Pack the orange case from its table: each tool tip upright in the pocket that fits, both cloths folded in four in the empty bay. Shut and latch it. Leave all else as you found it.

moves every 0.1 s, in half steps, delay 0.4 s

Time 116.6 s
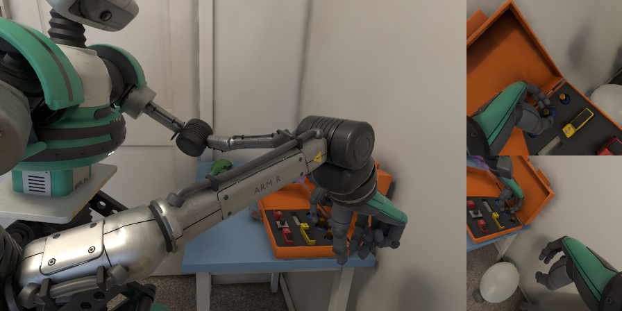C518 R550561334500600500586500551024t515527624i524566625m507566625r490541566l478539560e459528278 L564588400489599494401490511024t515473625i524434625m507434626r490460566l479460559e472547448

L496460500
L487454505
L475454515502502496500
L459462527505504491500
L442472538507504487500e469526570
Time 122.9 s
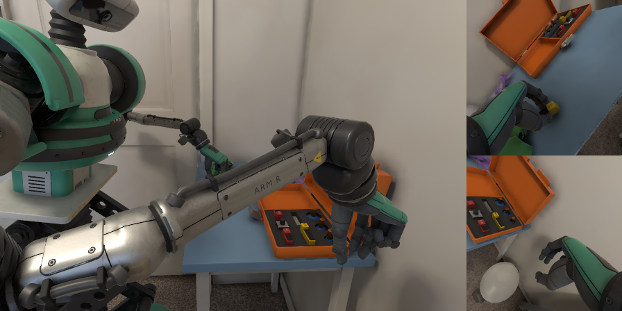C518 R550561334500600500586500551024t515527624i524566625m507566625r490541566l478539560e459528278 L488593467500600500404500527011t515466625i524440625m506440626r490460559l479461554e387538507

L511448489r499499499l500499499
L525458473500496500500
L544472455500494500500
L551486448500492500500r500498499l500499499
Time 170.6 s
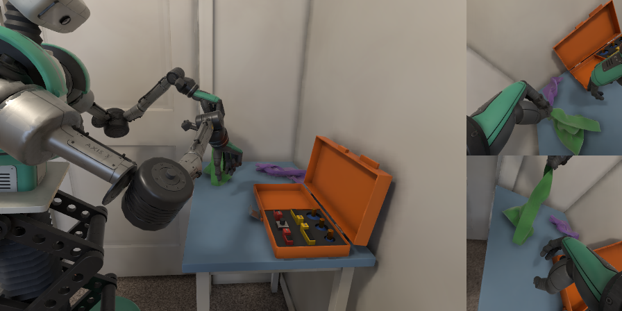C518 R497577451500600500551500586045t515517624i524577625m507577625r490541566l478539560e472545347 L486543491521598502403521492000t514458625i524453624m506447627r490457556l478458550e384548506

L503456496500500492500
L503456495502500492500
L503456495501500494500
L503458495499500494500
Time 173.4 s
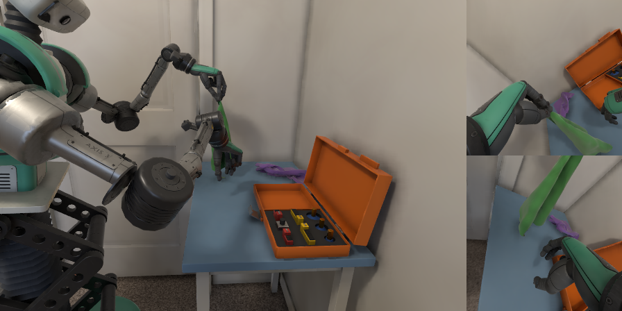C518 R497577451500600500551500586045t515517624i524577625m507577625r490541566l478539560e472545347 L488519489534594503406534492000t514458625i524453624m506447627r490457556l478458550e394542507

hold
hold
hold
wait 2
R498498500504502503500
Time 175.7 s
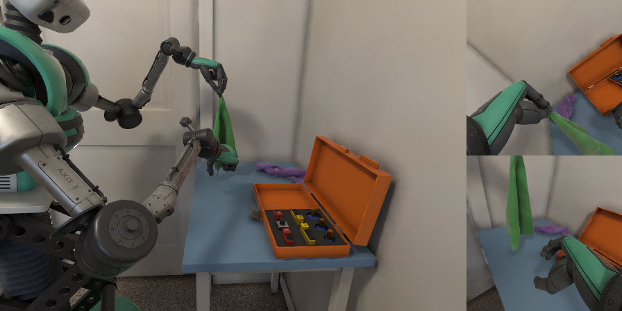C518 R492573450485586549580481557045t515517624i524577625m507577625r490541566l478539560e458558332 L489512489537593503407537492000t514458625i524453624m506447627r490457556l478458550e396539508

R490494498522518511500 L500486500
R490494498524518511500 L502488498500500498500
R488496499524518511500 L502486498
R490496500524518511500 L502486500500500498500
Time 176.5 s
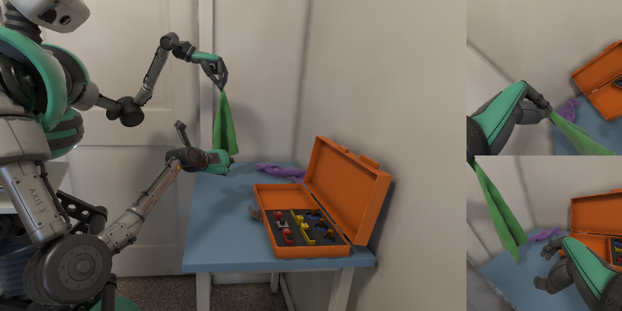C518 R488570450489560579594482527045t515517624i524577625m507577625r490541566l478539560e440569329 L490507489540592503409540492000t514458625i524453624m506447627r490457556l478458550e399537508

R490496500524518511500 L502488498
R490496500524516511500e431512524 L502490500500500498500
R490496498522516511500e443506521 L500490500
R490496500520516510500e449504520 L500492500
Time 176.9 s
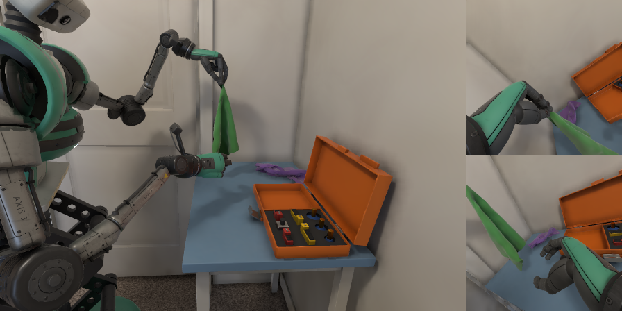C518 R487569450495545589599487512045t515517624i524577625m507577625r490541566l478539560e426575332 L490504489541591504409541492000t514458625i524453624m506447627r490457556l478458550e400535508

R492496500516512510500
R496498499511508506500 L500496500
L500496500498500498500
hold
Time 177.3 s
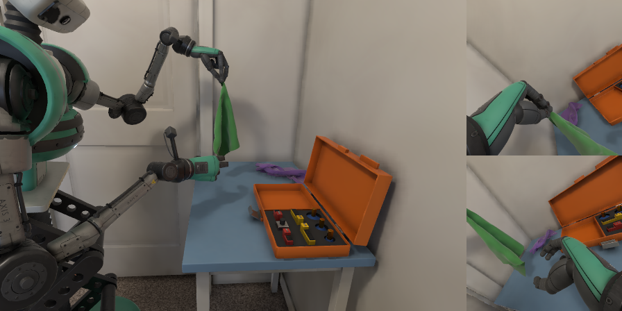C518 R485567450504529596600495498045t515517624i524577625m507577625r490541566l478539560e412577337 L491502489542591504409542493000t514458625i524453624m506447627r490457556l478458550e401534508

L500500498500500500500
L500500500
hold
Rt500504500i500498500m500497500
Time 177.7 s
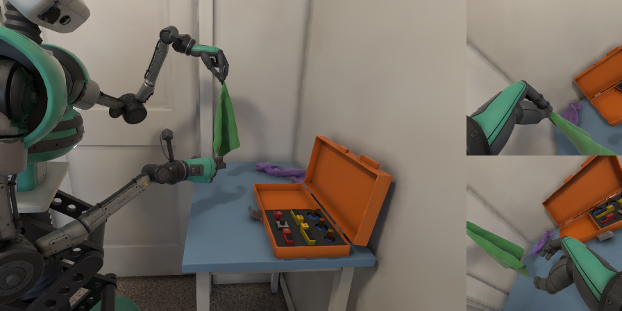C518 R484567450509521597600500491045t515517624i524577625m507577625r490541566l478539560e405578340 L491501489542591503410542492000t514458625i524453624m506447627r490457556l478458550e401534508

R498500500496498499500t500506500i500496500m500495500
R496500497490496498500i500496500m500495500e527498479 L500500498500498500500
R495500493484492497500t500504500i500496500m500495500 L501500494498496500500
R496500491478490495500t500499500i500499500m499500500 L502500492498494500500
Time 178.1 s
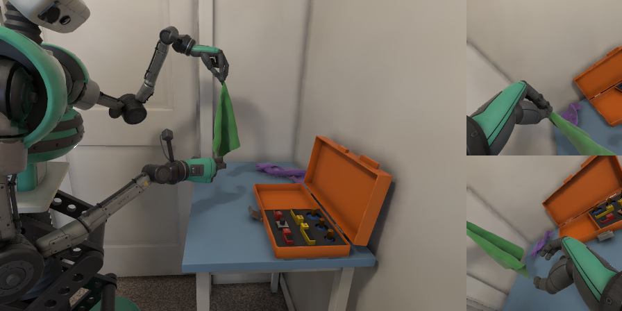C518 R484567450509521597600500491044t515517624i524577625m507577625r490541566l478539560e405578340 L491501489542591503410542492000t514458625i524453624m506447627r490457556l478458550e401534508

R496502491474488497500t500504499i499499500m500498499l500500499 L504500493496492499500
R494500491472486496500t500501500i500499500m500499500l501500500 L503498495496490499500
R492502488470486496500t500502500i500499500 L504500493496490499500
R494502489471486494500t501505499i500498500m500497500r500500499l500500498 L504502491496488499500
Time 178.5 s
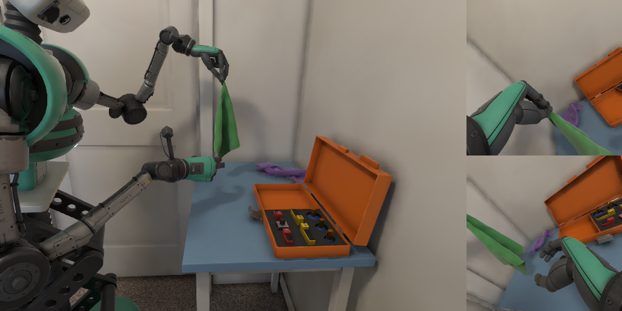C518 R483567449505529595600498495033t515523624i524572625m507571625r490541566l478539560e410577336 L491501489542591503410542490000t514458625i524453624m506447627r490457556l478458550e401534507

R494502491471486494500t500499500i500499500m500499500r500500501l500501500 L504502489494486499500
R494502491472486496500t500502500m500499500r500499500l500501500e558482488 L504500489495486497500
R494502491472486496500t500497501m500501501r500500501l500500501 L504500491495488497500
R494502491470486496500i500499500m500501500 L504500491494488499500
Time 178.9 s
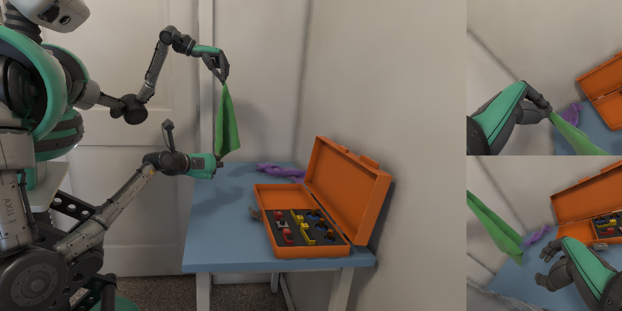C518 R482568447498548588600495505031t515525624i524571625m506570625r490541566l479539560e422575331 L492502487543590504411543483000t514458625i524453624m506447627r490457556l478458550e403534506

R493500492471486494500t500498500m500501500 L506500491496486499500
R493502492473486494500 L506502489496486499500
R493502492472486496500 L504502489494486499500
R491502492470486496500 L504500489494488499500
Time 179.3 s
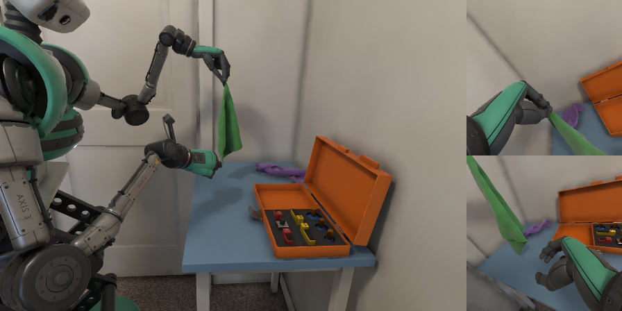C518 R480570444492566575598493517029t515525624i524570625m506569626r490540566l479539559e433572328 L493502485544590504414543472000t514458625i524453624m506447627r490457556l478458550e405535505

R493502492470486496500 L504500491494488499500
R493504492472486496500 L504502491494486499500
R493502494473486494500 L504502489496486499500
R493502494473486492500 L504500489496486499500
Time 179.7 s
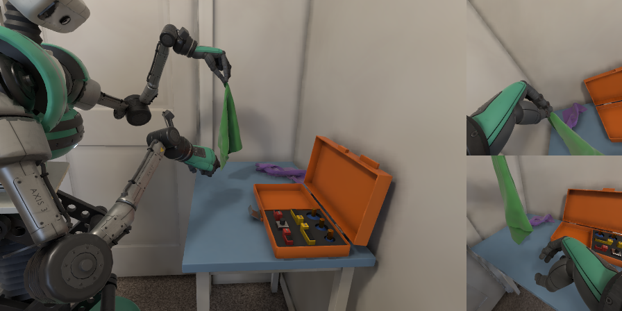C518 R479571442488580558596494528030t515524624i524569625m506569625r490540566l478539560e441569330 L494502483544590505418543462000t514458625i524453624m506447627r490457556l478458550e408535503

R494500499473486490500 L504500491494488499500
R495500505474486488500 L506502491494488499500
R498498512477486485500 L506500491494486499500
R499498516479484483500 L504500489494486499500
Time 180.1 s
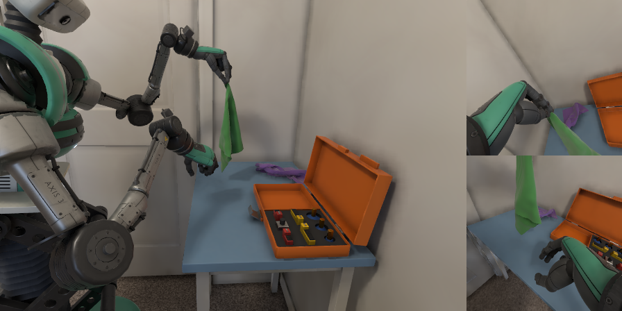C518 R477572440486591539592497538030t515524624i524569625m506569625r490540566l478539560e448566334 L495503481545589506423542452000t514457625i524453624m506447627r490457556l478458550e411534501

R499498516479484483500e530478531 L504500489496486499500
R497498516479484483500e537470528 L504502489496486499500
R497498514479484483500e533472529 L504502489494488499500
R499498514479484481500 L504502491494488499500
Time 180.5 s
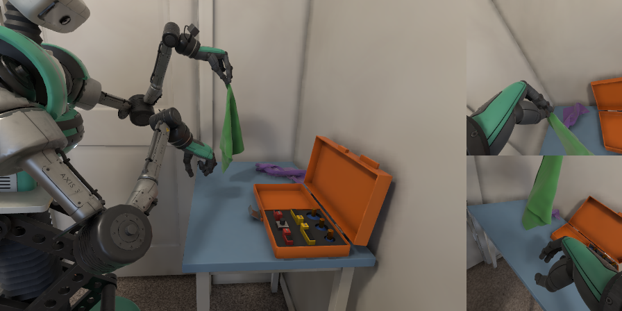C518 R477572440492598520587497548030t515524624i524569625m506569625r490540566l478539560e454563340 L497503479545589507429540443000t514457625i524453624m506447627r490457556l478458550e414534498

R499498516479486481500 L504500491495486497500
R497498516479486483500 L504500489494486499500
R495498515479484483500 L506500489496488499500
R497498514479484481500 L506500489496488499500
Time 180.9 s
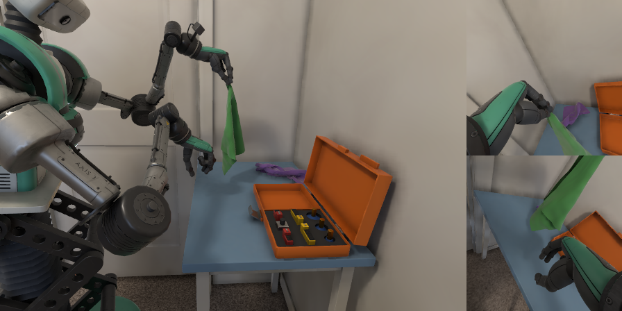C518 R477572443504600504580495559030t515524624i524569625m506569625r490540566l478539560e461558346 L498503477545589508435539435000t514457625i524453624m506447627r490457556l478458550e417533496

R497498516479484481500 L504502489494486499500
R497500516479484483500 L504502491494486499500
R497500514479484483500 L504500491494486499500
R497500516479486481500 L505496485496488497500e511480496
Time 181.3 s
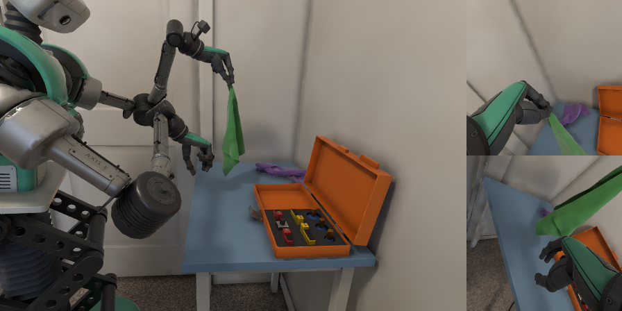C518 R476572446517598490572495569030t515524624i524569625m506569625r490540566l478539560e464554353 L499504474545589509442537427000t514457625i524453624m506447627r490457556l478458550e420532493

R500496518479486481500 L510492471499492496500e497422542
R503492525480488479500 L507500485496488499500e475374579
R507486532480490477500 L499508504492484500500e479404553
R510480539483492476500 L499506504490484500500e498458512
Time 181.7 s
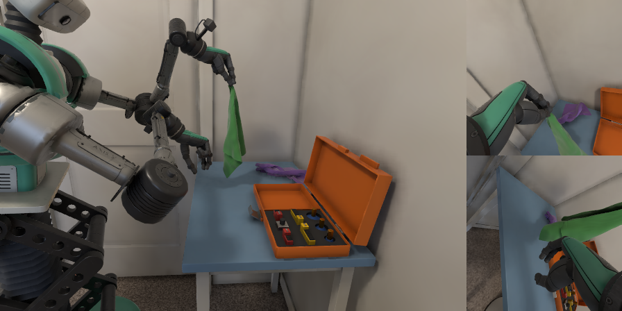C518 R477572449532592477563497577030t515524624i524569625m506569625r490540566l478539560e466550360 L500504472546588510451534420000t514457625i524453624m506447627r490457556l478458550e423531489

R515478544485494474500 L504502491492488500500e507472497
R517478545485494474500 L506500489494488501500e504460499
R517476545483494474500e499452555 L504500491496488499500e502458500
R515476546483494474500e501444555 L502500492496490499500e502464500
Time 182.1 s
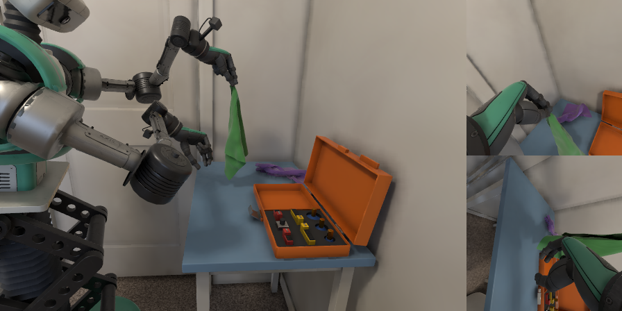C518 R478569454548581467557500582030t515524624i524569625m506569625r490540566l478539560e467545369 L501505470546588511460532414000t514457625i524453625m506447626r490457556l478458550e421513499

R515476544485496474500e494454550 L501500494496492499500e502472498
R514478540487496477500 L503498496498494500500e500478498
R510482529490496481500 L503498497498496500500e500484498
R506488518494496489500 Le498490502
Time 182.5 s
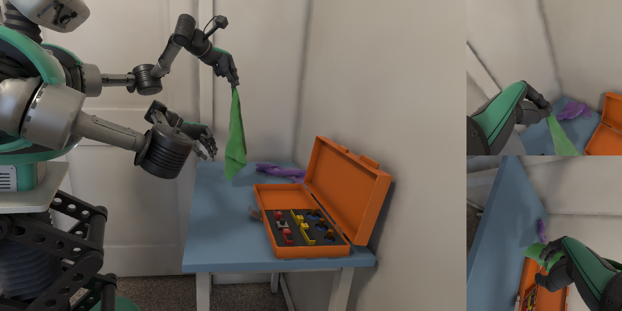C518 R483564464564566460553500585030t515524624i524569625m506569625r490541566l478539560e467537381 L502505468546588512468529410000t514457625i524453625m506447626r490457556l478458550e422506499

R504494509
hold
R500500500
hold
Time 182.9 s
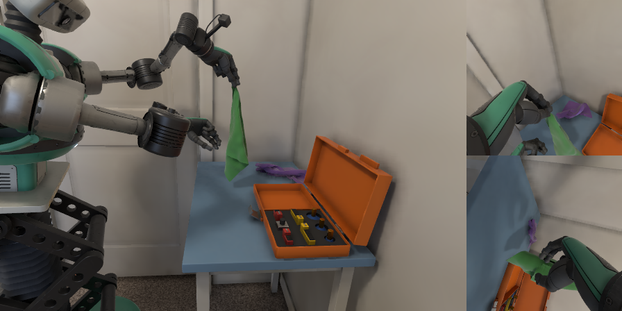C518 R485559471574551456551500586030t515524624i524569625m506569625r490541566l478539560e464529391 L503505468545588512472527408000t514457625i524453625m506447626r490457556l478458550e422501498

hold
L498500498
hold
R498502500
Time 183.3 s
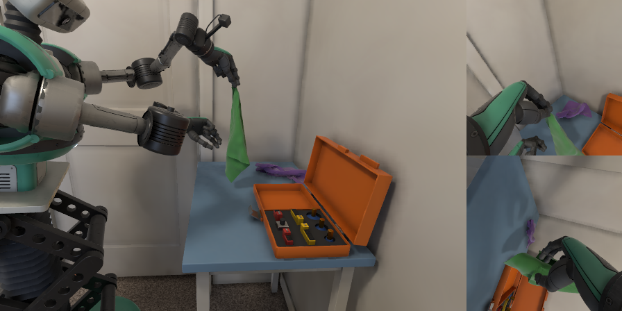C518 R486559472575550456550500586030t515524624i524569625m506569625r490541566l478539560e464529391 L503505468545588512472527408000t514457625i524453625m506447626r490457556l478458550e422500498

hold
hold
L500498500
hold
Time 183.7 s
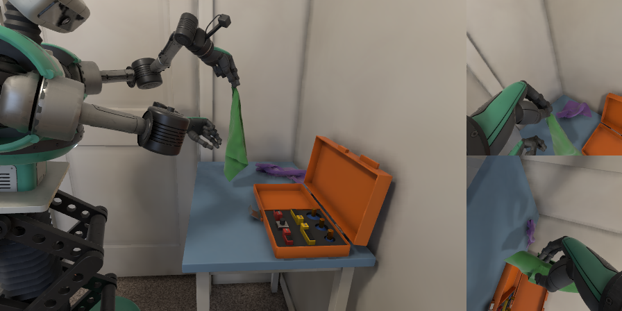C518 R486559472575550456550500586030t515524624i524569625m506569625r490541566l478539560e464529391 L503505467545588512472527408000t514457625i524453625m506447626r490457556l478458550e422500498

hold
hold
hold
hold
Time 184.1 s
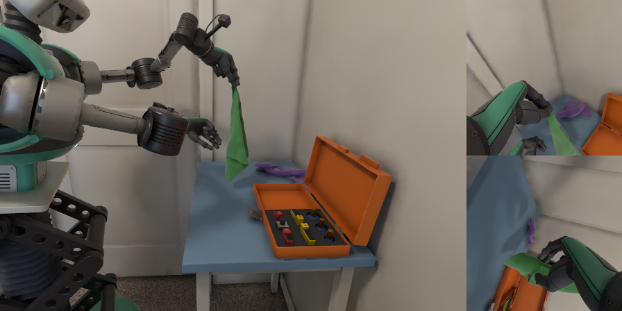C518 R486559472575550456550500586030t515524624i524569625m506569625r490541566l478539560e464529391 L503505467545588512472527408000t514457625i524453625m506447626r490457556l478458550e422500498

hold
hold
hold
hold
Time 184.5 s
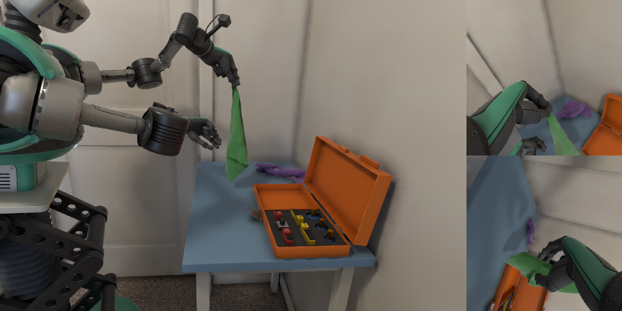C518 R486559472575550456550500586030t515524624i524569625m506569625r490541566l478539560e464529391 L503505467545588512472527408000t514457625i524453625m506447626r490457556l478458550e422500498

hold
hold
hold
hold
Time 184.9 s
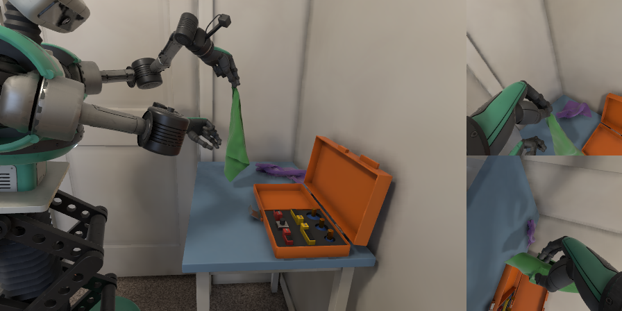C518 R486559472575550456550500586030t515524624i524569625m506569625r490541566l478539560e464529391 L503505467545588512472527408000t514457625i524453625m506447626r490457556l478458550e422500498

hold
hold
hold
hold
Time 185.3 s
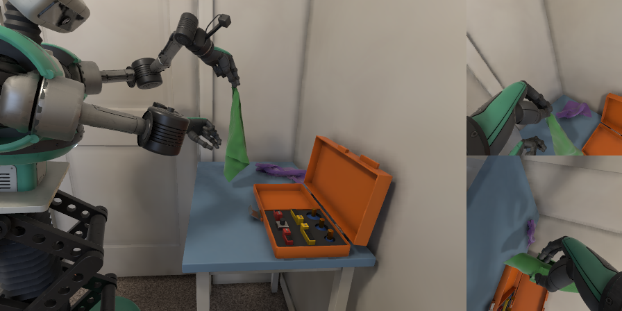C518 R486559472575550456550500586030t515524624i524569625m506569625r490540566l478539560e464529391 L503505467545588512472527408000t514457625i524453625m506447626r490457556l478458550e422500498

hold
hold
hold
hold
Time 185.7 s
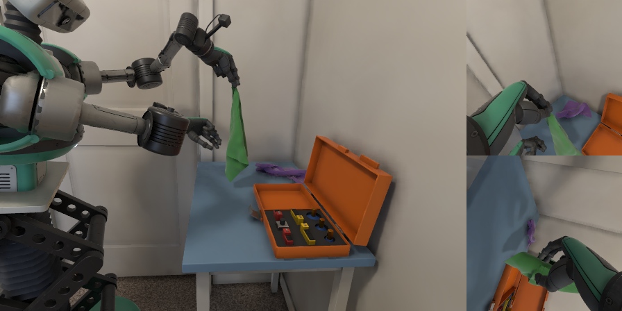C518 R486559472575550456550500586030t515524624i524569625m506569625r490541566l478539560e464529391 L503505467545588512472527408000t514457625i524453625m506447626r490457556l478458550e422500498

R501500504500498500500
R504502511t500504499i500499500m500498499r500500499
R508504520500496500500t500502500m500498500r500499500
R508506528502492500500i500501500m500499500
R512506531502490502500t500505500i500498500m500498500r500500499l501500499
R518508530502492502500t500500501i500499500m500499500r500501500l501500500
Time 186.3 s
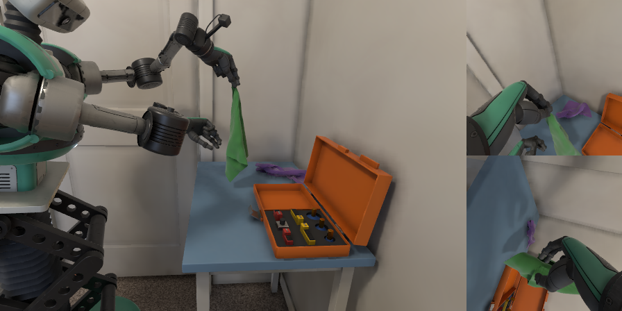C518 R486559473575550457550500587030t515524624i524569625m506569625r490541566l478539560e464529391 L503505467545588512472527408000t514457625i524453625m506447626r490457556l478458550e422500498

R525508526502492502500t500501500i500499500
R528508522502492502500t500505499i500498500m500497499r500500499l500500499
R531508517502494502500t500499500i500499500m500500501r499500500l500500501
R530508514502494500500
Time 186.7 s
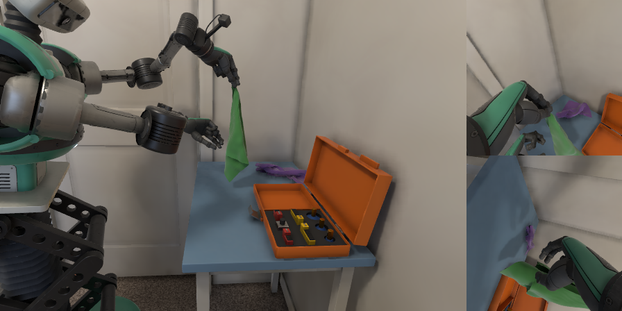C518 R489561479576551461545500589024t515528624i524568625m506567625r490540565l479539559e462528394 L503505467545588512472527408000t514457625i524453625m506447626r490457556l478458550e422500498

R522506511m500501501r500500501l500500501
R515504507500496500500
hold
hold
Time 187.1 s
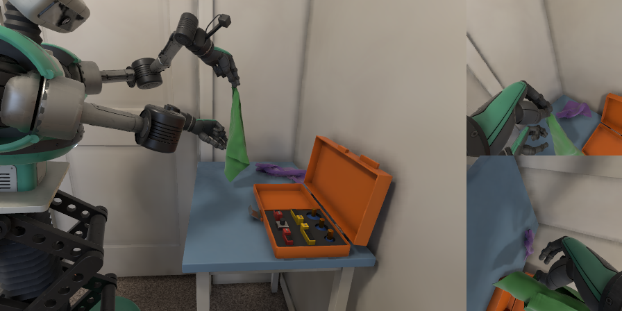C518 R495563483577553465542500591022t515529624i524566625m506566625r490540565l479539559e461528395 L503505467545588512472527408000t514457625i524453625m506447626r490457556l478458550e422500498

hold
hold
R502498500502504500500
R506498499502506502500
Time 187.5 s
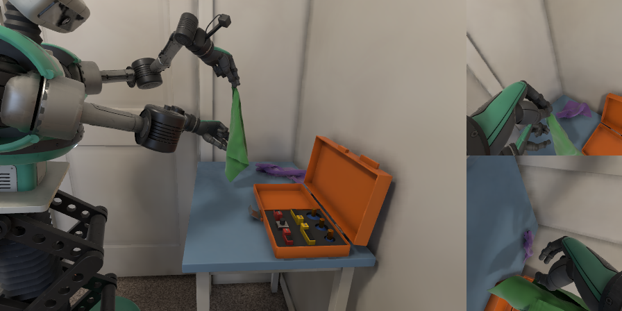C518 R498564485578553466539500592025t515527624i524566625m506567626r490540566l479539560e461528395 L503505467545588512472527408000t514457625i524453625m506447626r490457556l478458550e422500498

R511498498502510502500
R515498497502514502500
R515498497502516502500
R517496495502518502500
R517496495502518502500
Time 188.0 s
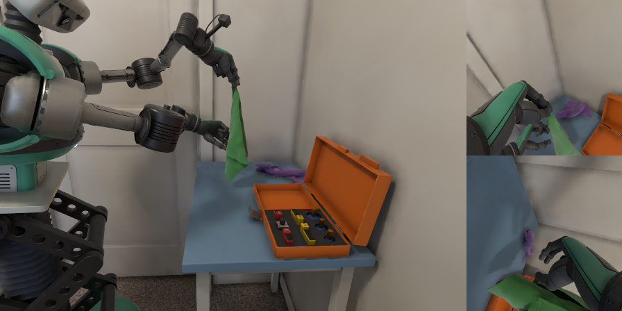C518 R499564485577554464542500591025t515527624i524566625m506567626r490540566l479539560e460528395 L503505467545588512472527408000t514457625i524453625m506447626r490457556l478458550e422500498

R517498495502516502500
R518498494502512502500
R516498491502508502500
R516498491
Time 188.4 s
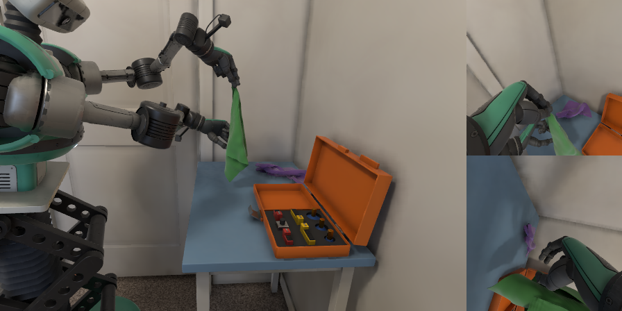C518 R502563484570556456553500585025t515527624i524566625m506567626r490540566l479539560e457527399 L503505467545588512472527408000t514457625i524453625m506447626r490457556l478458550e422500498

R514500491500502500500
R515500489
R512500490
R509498494
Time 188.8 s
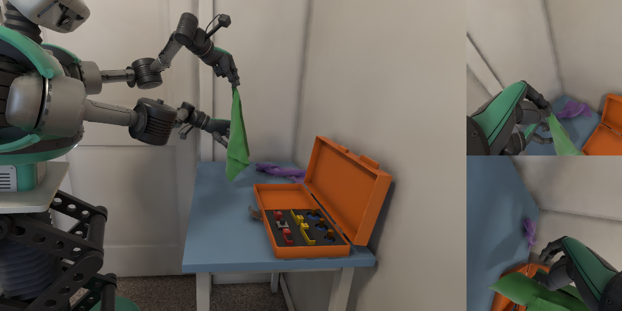C518 R505563482565557451560500580025t515527624i524566625m506567626r490540566l479539560e455526402 L503505467545588512472527408000t514457625i524453625m506447626r490457556l478458550e422500498

R507498495
hold
hold
hold
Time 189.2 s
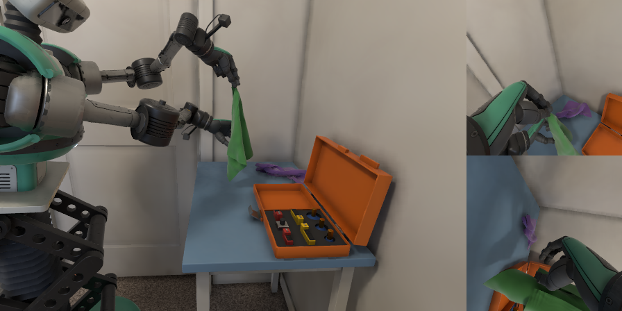C518 R508563480565557450561500580025t515527624i524566625m506567626r490540566l479539560e456526400 L503505467545588512472527408000t514457625i524453625m506447626r490457556l478458550e422500498

hold
hold
hold
hold
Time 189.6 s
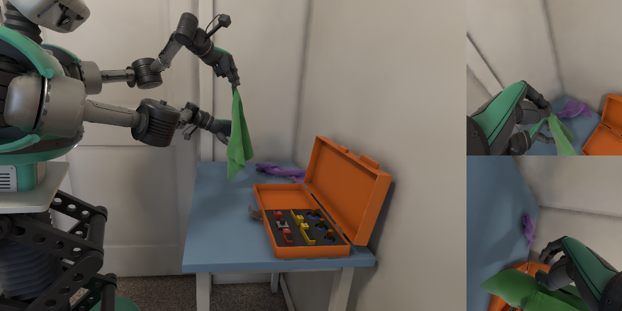C518 R509563480565557450561500580025t515527624i524566625m506567626r490540566l479539560e457526400 L503505467545588512472527408000t514457625i524453625m506447626r490457556l478458550e422500498

hold
hold
L500500500498498500500
L500500500498496500500e498490502
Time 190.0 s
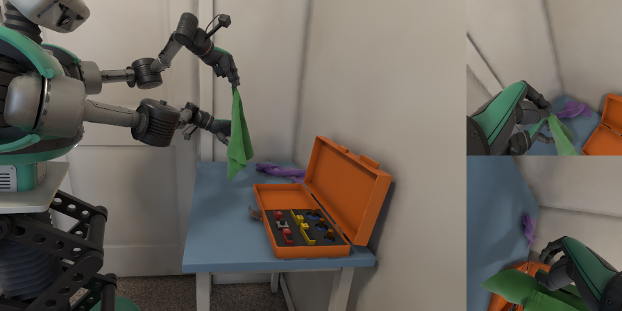C518 R509563480565557450561500580025t515527624i524566625m506567626r490540566l479539560e457526400 L503505467545588512472527408000t514457625i524453625m506447626r490457556l478458550e422500498

R500500500500502500500 L498500500496492499500e498478500
R500500500500504500500 L498498500494490499500e498472498
R500498500500504500500 L498498498494488499500e499468496
R500496500500504500500 L500498498494488499500e499472496
R500498498500504500500 L500500500494488499500e499470494
R500498498500504500500 L498500500494486499500e499474494
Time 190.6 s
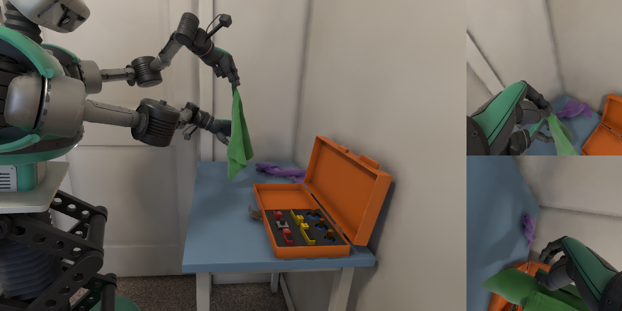C518 R509563480565557450561500579025t515527624i524566625m506567626r490540566l479539560e457526400 L503505467546588512475526407000t514457625i524453625m506447626r490457556l478458550e422498498

R500498498500506500500 L498498500492486498500e502476490
R500498500500506500500 L498498500492488498500e500474492
R500498500500506498500e492488511 L498498500494488499500
Re496486507 L498498500494488499500e502480490
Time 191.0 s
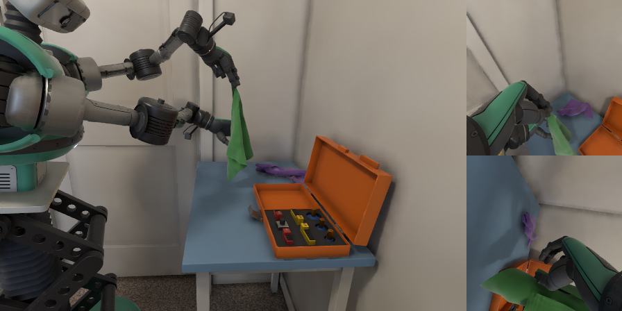C518 R509563479563557448563500577025t515527624i524566625m506567626r490540566l479539560e455525401 L503505467546588512484522404000t514457625i524453625m506448626r490457556l478458550e422492497

R500496498500502500500 L500498500494488499500e500478492
Re502488502 L500498500494488499500
R500500498500502500500 L500500498496492499500e503490495
L498498498496496499500
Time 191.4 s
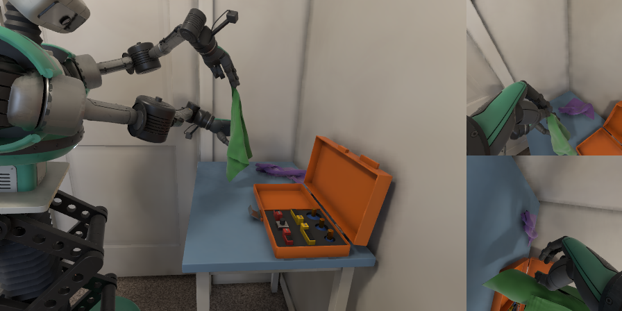C518 R509563479561557445567500575025t515527624i524566625m506567626r490540566l479539560e453524404 L502505467546588512493517402000t514457625i524453625m506448626r490457556l478458550e422487495

L498500500
R498498500
hold
hold
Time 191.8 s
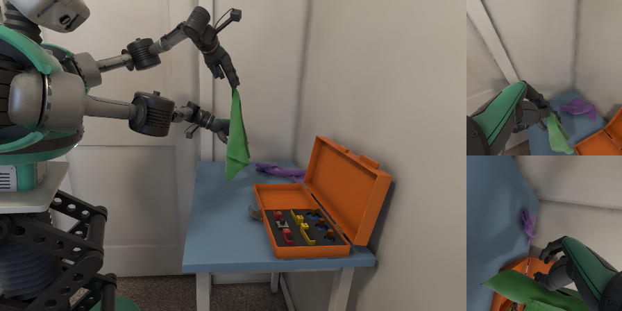C518 R510562479561557444568500574025t515527624i524566625m506567626r490540566l479539560e453521404 L503505467546588512502513401000t514457625i524453625m506448626r490457556l478458550e422484494

hold
hold
hold
hold
